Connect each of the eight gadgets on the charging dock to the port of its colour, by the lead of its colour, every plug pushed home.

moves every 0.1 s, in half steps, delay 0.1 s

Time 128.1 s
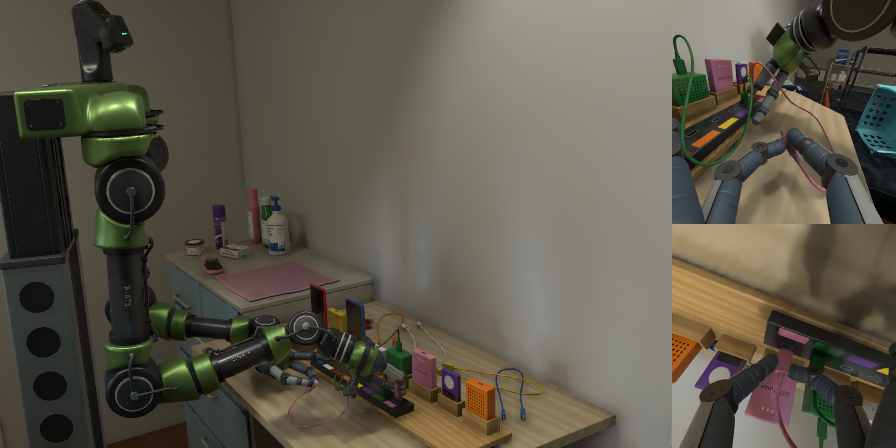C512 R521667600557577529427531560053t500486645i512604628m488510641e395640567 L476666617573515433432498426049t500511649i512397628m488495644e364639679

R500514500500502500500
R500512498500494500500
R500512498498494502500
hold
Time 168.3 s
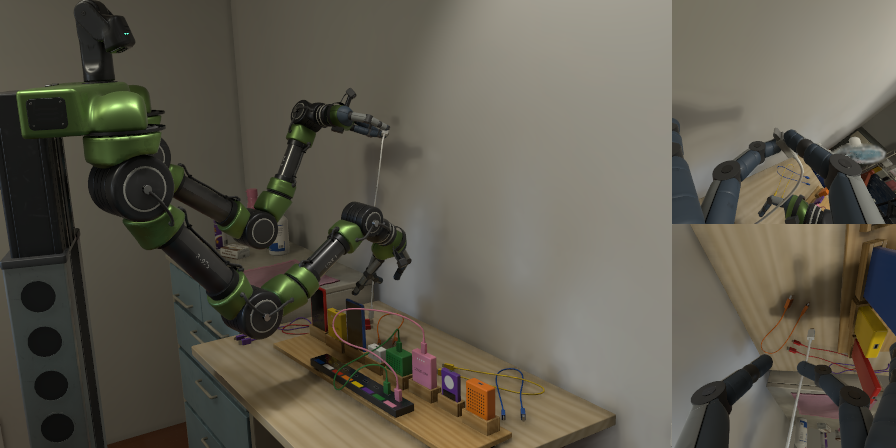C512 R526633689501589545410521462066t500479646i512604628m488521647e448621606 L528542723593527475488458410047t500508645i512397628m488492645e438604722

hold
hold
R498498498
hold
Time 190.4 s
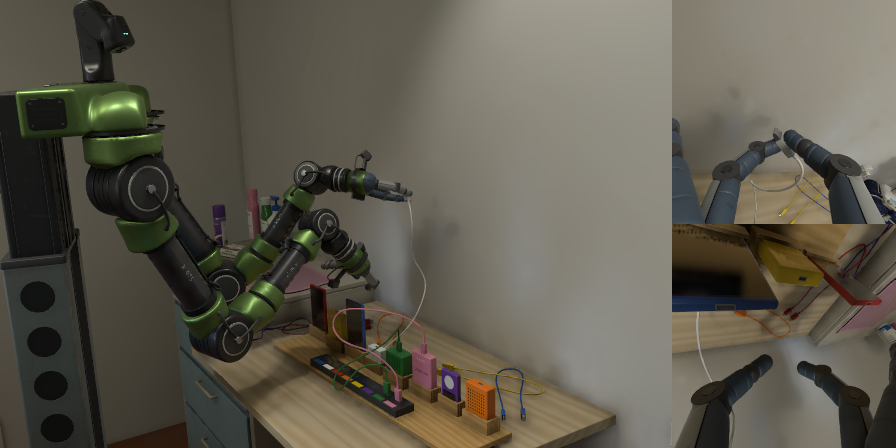C512 R508634685517570569421467552066t500479646i512604628m488521647e432631600 L538579692594530518527469409047t500508645i512397628m488492645e421630686

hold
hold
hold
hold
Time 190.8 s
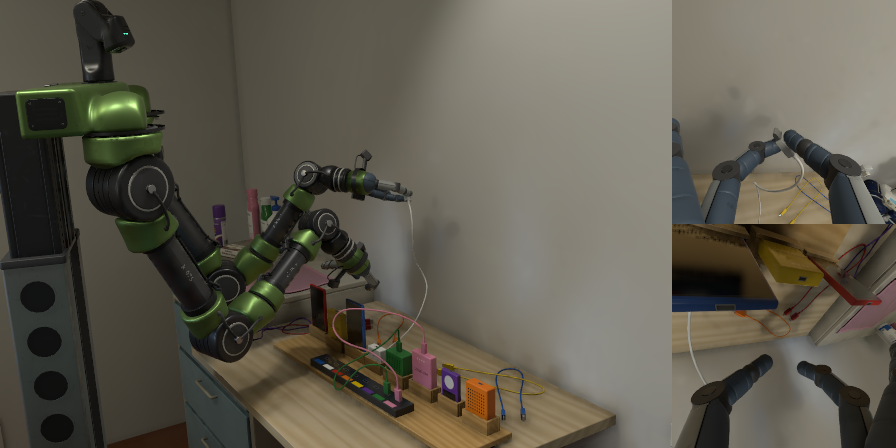C512 R508634685517570569421467552066t500479646i512604628m488521647e432631600 L538579692594530518527469409047t500508645i512397628m488492645e421630686

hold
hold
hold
R483486485499496494500 L479514496484500501500
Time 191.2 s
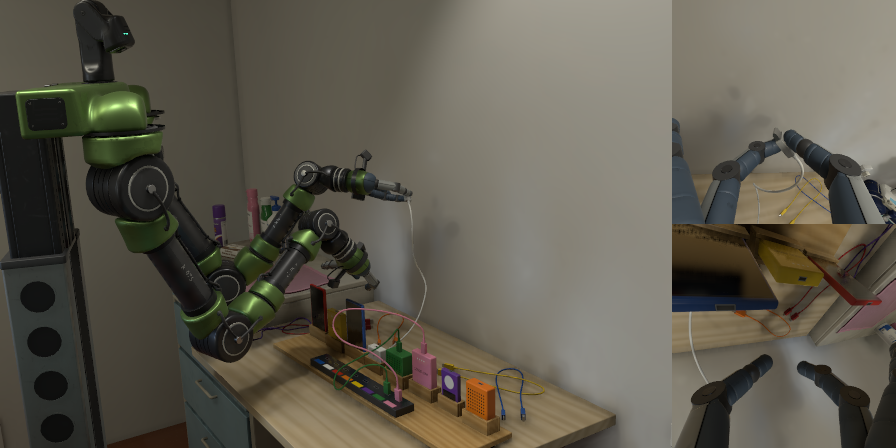C512 R508634685517570569421467552066t500479646i512604628m488521647e432631600 L538579692594530518527469409047t500508645i512397628m488492645e421630686

R468472467498490490500 L460532491464502504500
R446462446502480489500 L431554479441504508500
R431462431505472493500 L414568470425504513500
R422470422510468496500 L402578464415504515500
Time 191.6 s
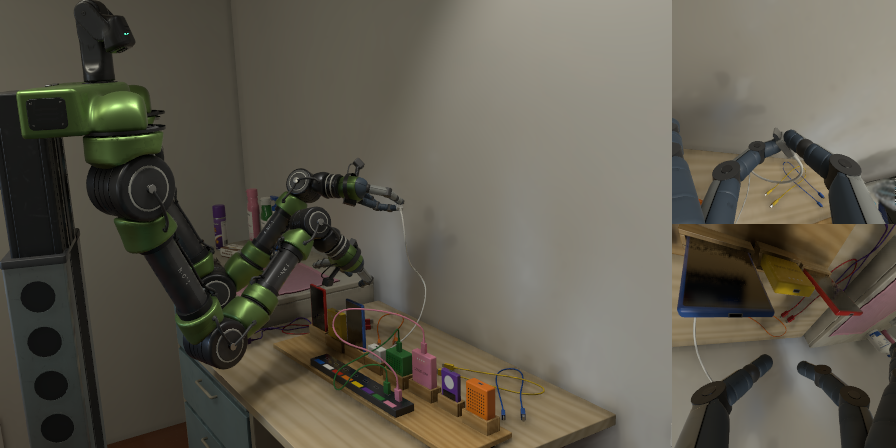C512 R500629678514569571415471544066t500479646i512604628m488521647e428634595 L528588689592538506527446421047t500508645i512397628m488492645e410635685

R419478421512466500500 L400584463414504517500
R420488425513470504500 L401588467414502517500
R425494428513474504500 L400592473416498519500
R432500435511482504500 L401596477418492520500
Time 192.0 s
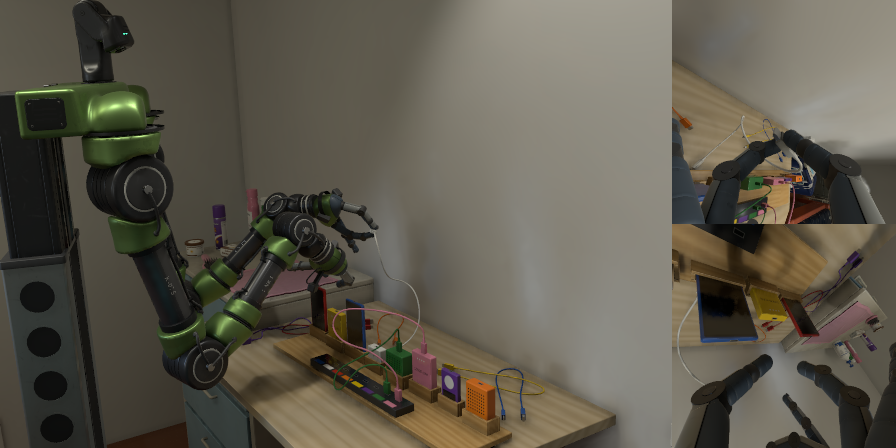C512 R486626665500564577409468526066t500479646i512604628m488521647e419638583 L511603683588544483534416457047t500508645i512397628m488492645e387640680

R439502440509488503500 L399598479423490522500
R446502448506492499500 L399600477427486525500
R455502453 L398600475430486526500
R463500462499496494500 L395594470432484528500
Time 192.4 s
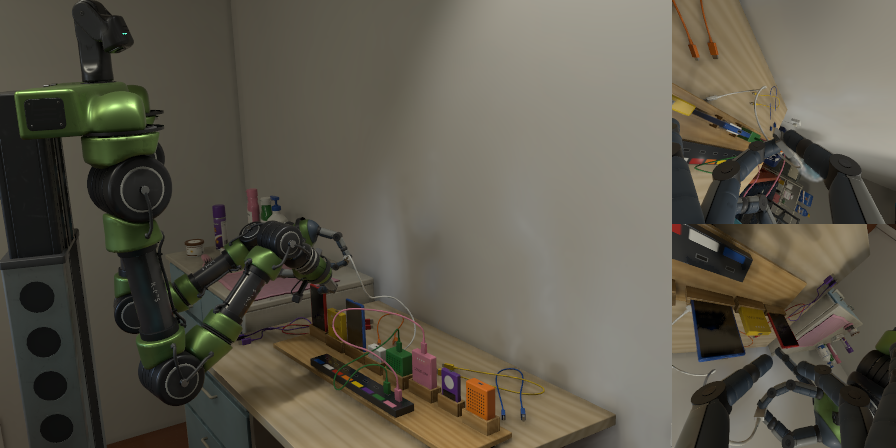C512 R478626656496560580408467520066t500479646i512604628m488521647e411640576 L496618680584545470546411495047t500508645i512397628m488492645e368640674

R471500471497498492500 L394590464432484528500
R479500483496496490500 L397576457438486527500
R483502497494496491500 L407562457445490524500
R490506512495494493500 L431542463460494517500
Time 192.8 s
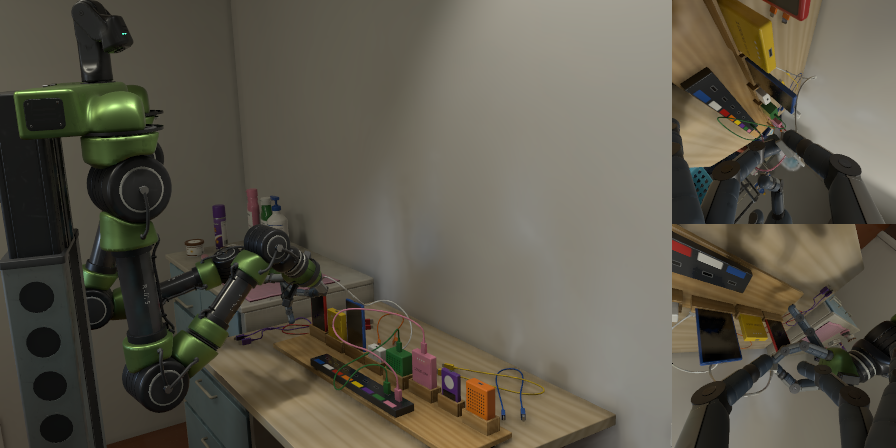C512 R473626652497562578406472518066t500479646i512604628m488521647e404641570 L477634672579545458559428535047t500508645i512397628m488492645e339631666

R494512523497496494500 L455526475474496513500
R499512520 L477512486487498506500
R500506512
hold
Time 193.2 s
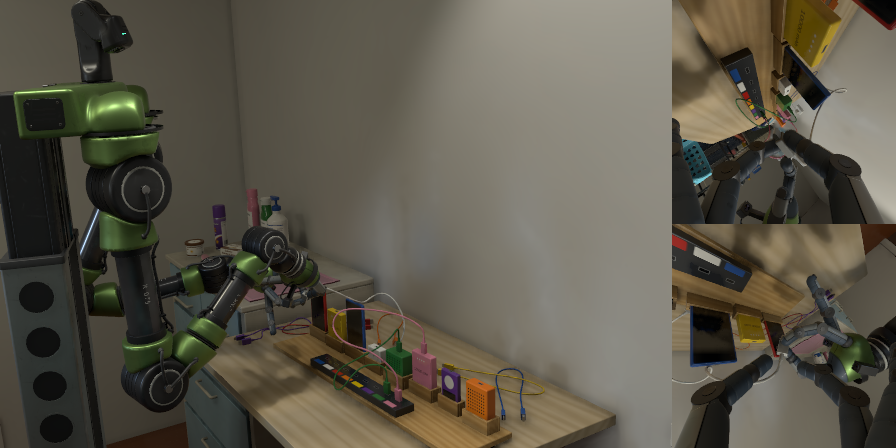C512 R472628655497563577405475517066t500479646i512604628m488521647e405641571 L471637669578543455562436545047t500508645i512397628m488492645e333628666

hold
hold
hold
hold
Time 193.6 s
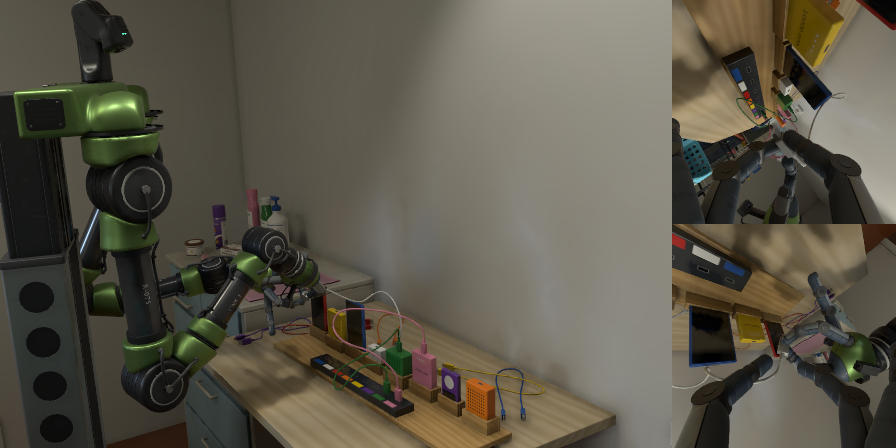C512 R472628655497563578405475517066t500479646i512604628m488521647e405641571 L471637669578544455562436545047t500508645i512397628m488492645e333628666

hold
hold
hold
hold
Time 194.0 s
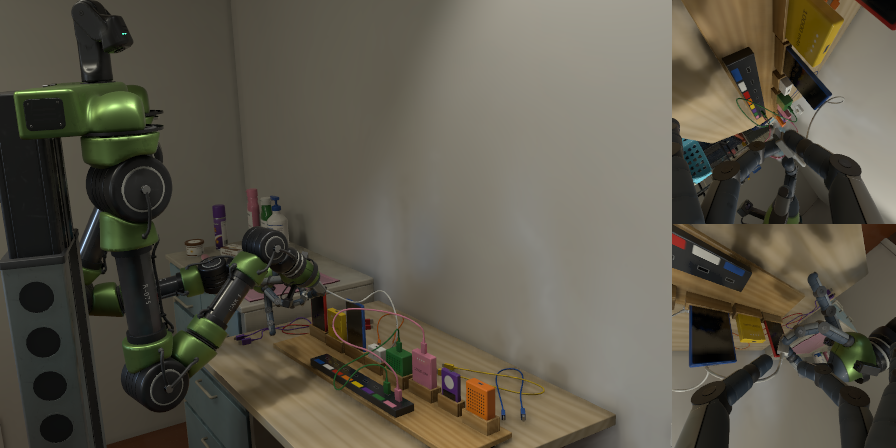C512 R472628655497563578405475517066t500479646i512604628m488521647e405641571 L471637669578544455562436545047t500508645i512397628m488492645e333628666

hold
hold
hold
hold
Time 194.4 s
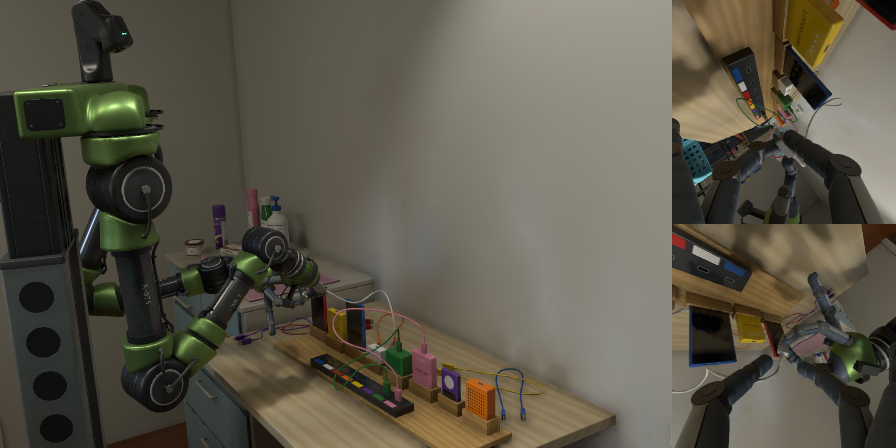C512 R472628655497563578405475517066t500479646i512604628m488521647e405641571 L471637669578544455562436545047t500508645i512397628m488492645e333628666

hold
hold
hold
hold
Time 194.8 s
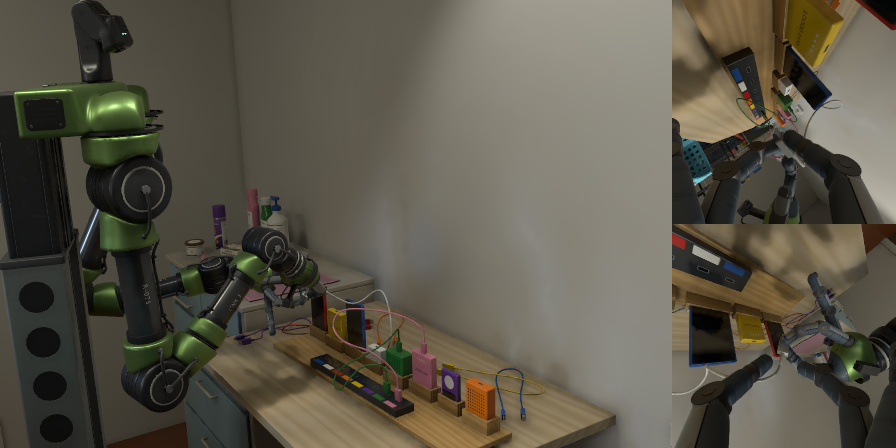C512 R472628655497563578405475517066t500479646i512604628m488521647e405641571 L471637669578544455562436545047t500508645i512397628m488492645e333628666

hold
R500510512500498498500
R500520524499498494500
R500528533499498492500
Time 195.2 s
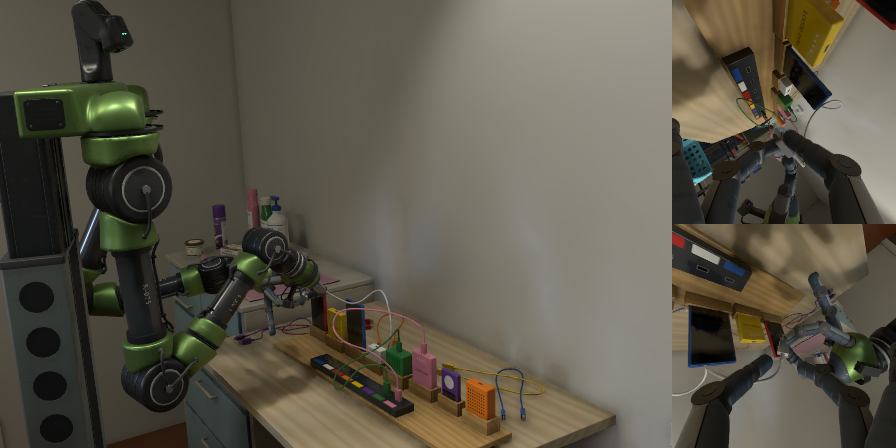C512 R472630657497563577404476517066t500479646i512604628m488521647e405641571 L471637669578544455562436545047t500508645i512397628m488492645e333628666

R500528533
R501524530501500496500
R501520526
R499512518
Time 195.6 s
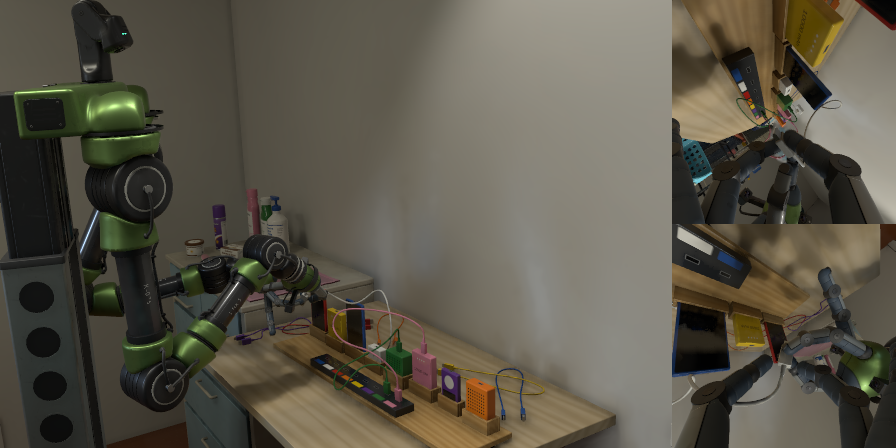C512 R473634662499563577404479516066t500479646i512604628m488521647e404641571 L471637669578544455562436545047t500508645i512397628m488492645e333628666

hold
hold
hold
R500500498
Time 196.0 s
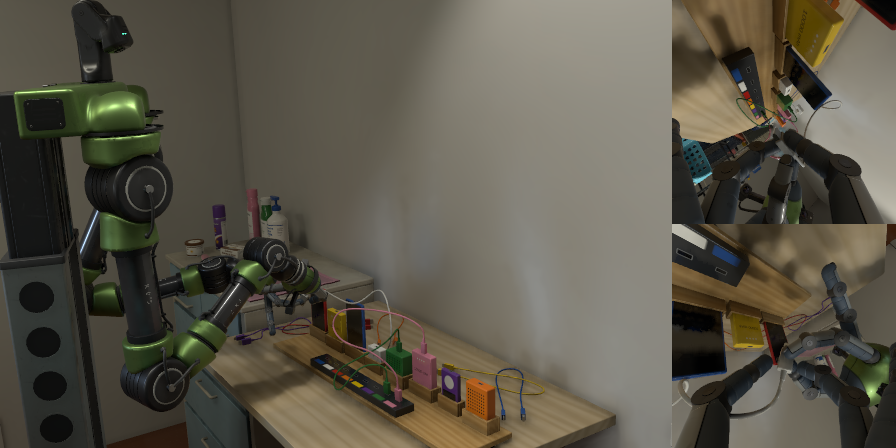C512 R473635664499563577404479516066t500479646i512604628m488521647e404641571 L471637669578544455562436545047t500508645i512397628m488492645e333628666

hold
Rt500507500m500482496
Rm500477491
Rm500478490
Rm500478489
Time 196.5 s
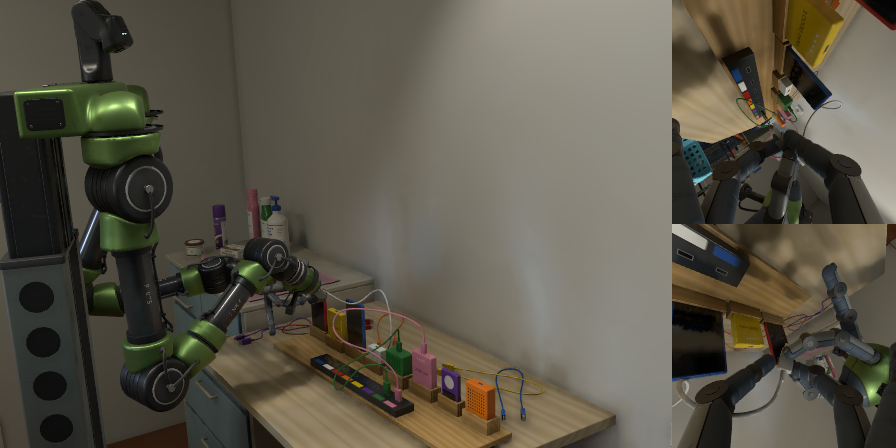C512 R473635664499563577404479516056t500484646i512604628m488511644e404641571 L471638669578544455562436545047t500508645i512397628m488492645e333628666

Rt500505499m500479488
Rt500507498m500479488
Rt500511497
Rt500513495
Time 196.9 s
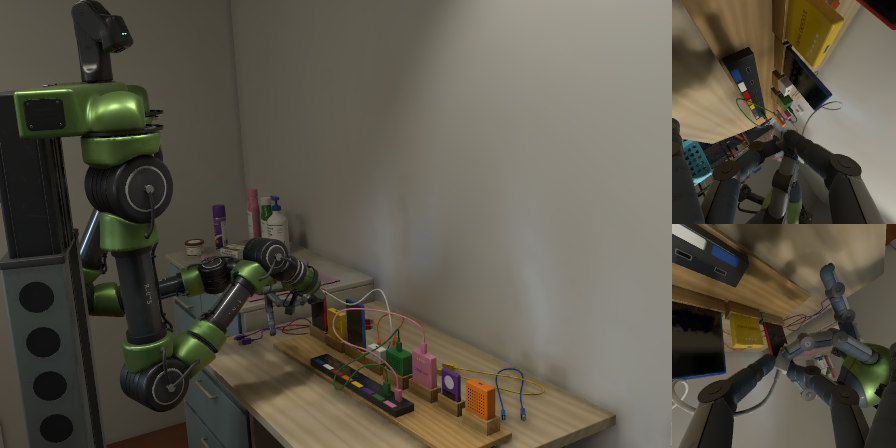C512 R472635664499563577404479516056t500483647i512604628m488509643e404641571 L471638669578544455562436545047t500508645i512397628m488492645e333628666

Rt500515494
Rt500517493
hold
hold
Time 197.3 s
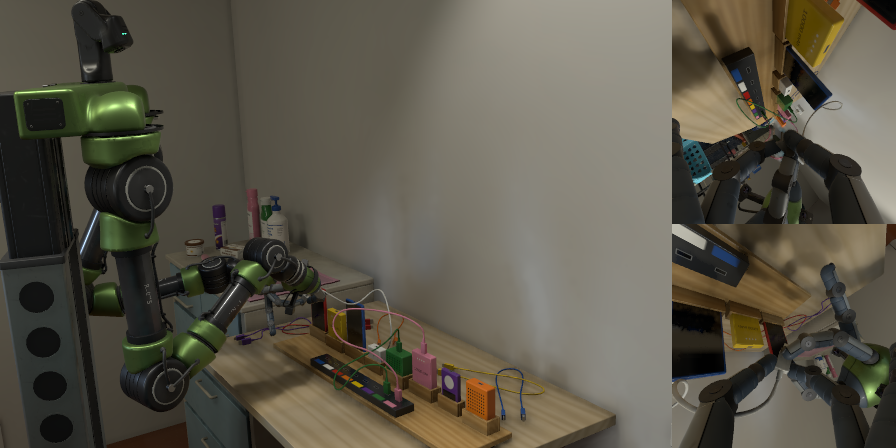C512 R473635664499563577404479516054t500485646i512604628m488510643e404641571 L471638669578544455562436544047t500508645i512397628m488492645e333628666

Lt500518500m500488499
Lt500516499m500490498
Lt500515498m500489498
Rt500501500 Lt500509500m500487500
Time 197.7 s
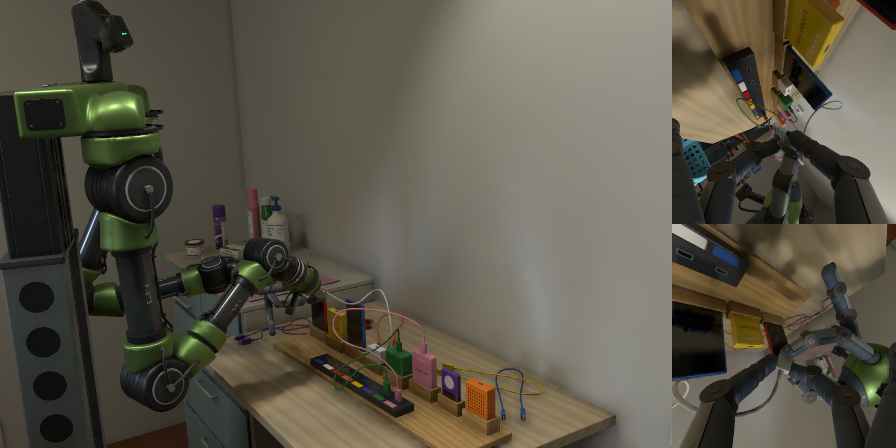C512 R473635664499563577404479516054t500485646i512604628m488510643e404641571 L471638669578544455562436545060t500518644i512397628m488487644e333628666

Lt500501501m500493502
Rt500503499 Lt500497502m500498503
Rt500510496
Rt500517493 Lt500497501
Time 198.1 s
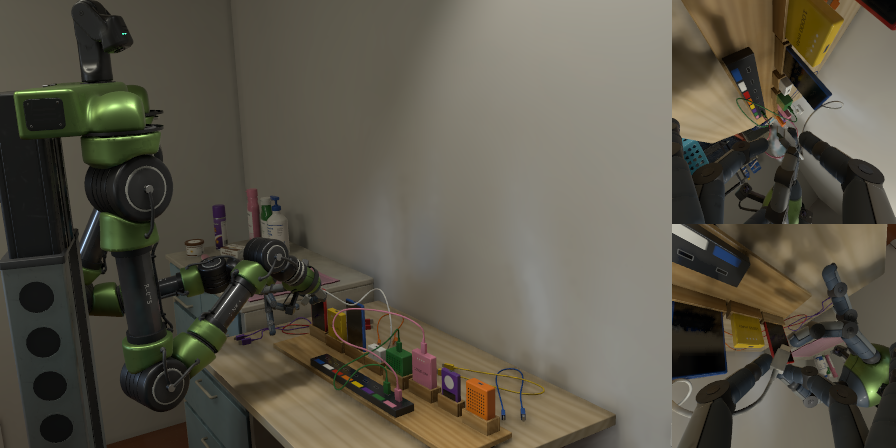C512 R473635663499563577404479516058t500479648i512604628m488504641e404641571 L471637669578544455562436545069t500523645i512397628m488477646e333628666

Rt500523490
hold
hold
Rt500506499
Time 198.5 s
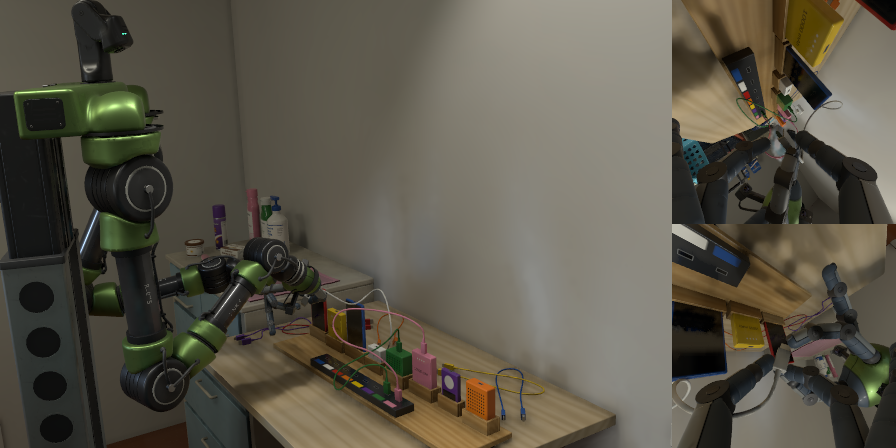C512 R473635663499563577404479516055t500483646i512604628m488507642e404641571 L471637669578544455562436545067t500521646i512397628m488478646e333628666

R500498498498500498500t500508499 L496500501
R508492488488500492500t500511499 L481506507507498503500
R514488477475500482500t500517497 L468514514513496504500
R514504475456504467500t500522493 L471512521523492502500
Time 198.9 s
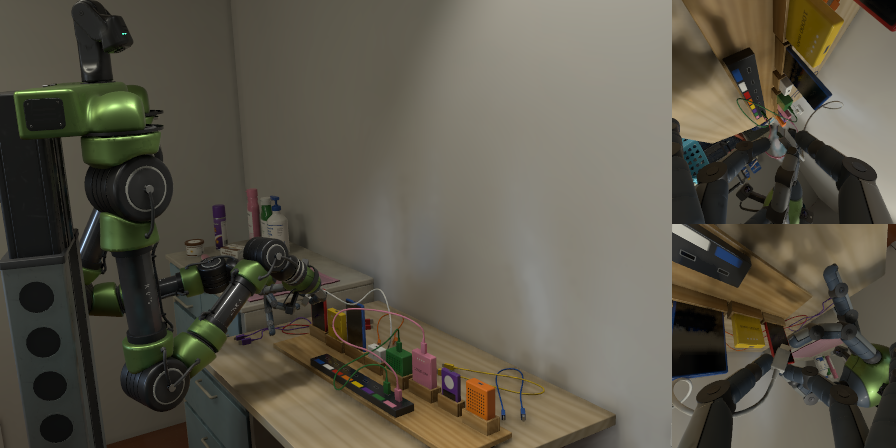C512 R473635663500565576403480516057t500480648i512604628m488505641e405641571 L470638669578544455562436544067t500521646i512397628m488478646e332627665

R508528478437506454500t500526489 L484508525526488498500
R507556481428510446500 L489508532524484498500
R512578476425514444500 L486520537516482501500
R522600466436524448500 L479550530498482511500
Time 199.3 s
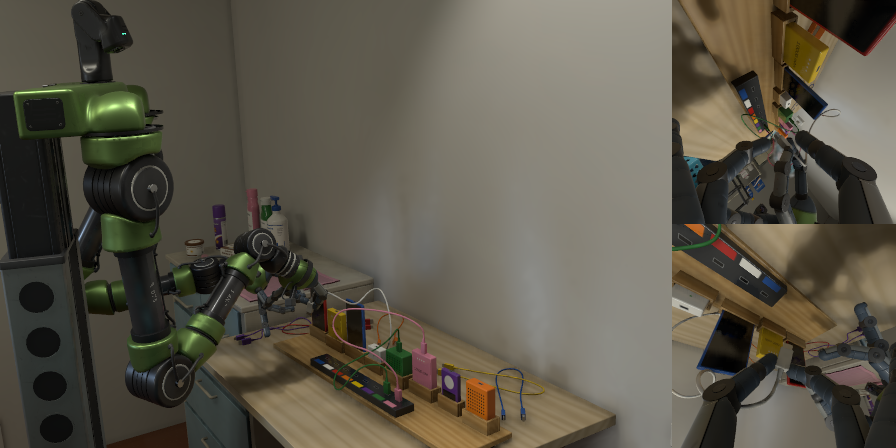C512 R476641658523585547403515521054t500486647i512604628m488510643e406640574 L466640675580550468559430539067t500521646i512397628m488478646e327624663

R533608458454536457500t500500497 L478578516478488516500
R542590460487548474500t500500496 L503584493458498515500
R544562470518554489500t500501494 L532570474445508510500
R538536483534546498500t500509493 L547542469450512503500
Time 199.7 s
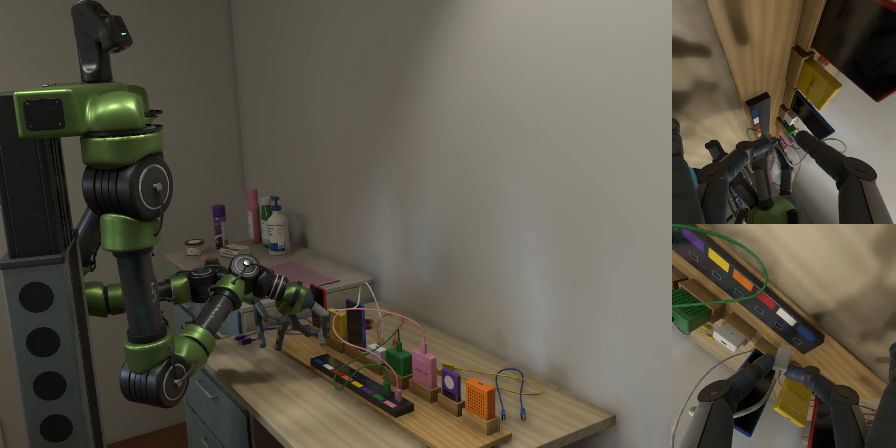C512 R482658651549585519416541535058t500479646i512604628m488504641e404641572 L464652677578552465562441551067t500521646i512397628m488478646e330625661

R527522491531534503500t500517493 L545518476462510501500
R513512496518520501500t500523494 L526504485480506499500
hold
hold
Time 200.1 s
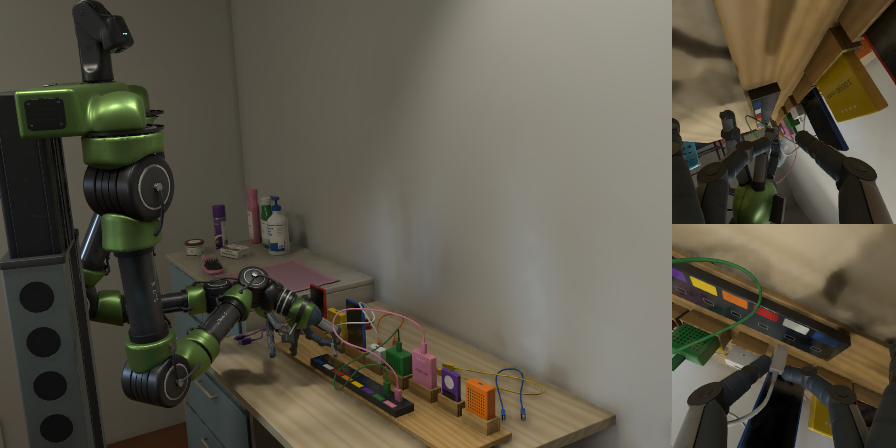C512 R487662650553582523425533557056t500481645i512604628m488506641e405641573 L471656673576543451565453559067t500521646i512397628m488478646e336629664

Rm500481489
Rt500517494
hold
hold
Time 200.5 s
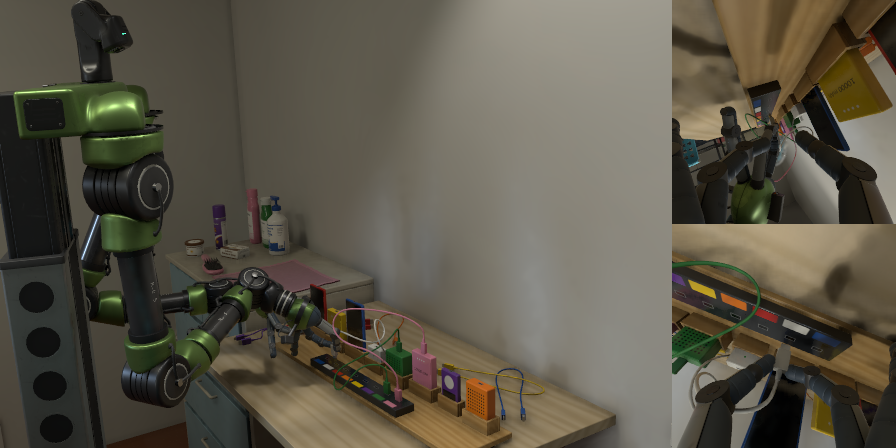C512 R487662650553581523425533557055t500483645i512604628m488507642e405641573 L471656672576543450565453559067t500521646i512397628m488478646e336629664

Rt500517493
hold
R498500500
hold
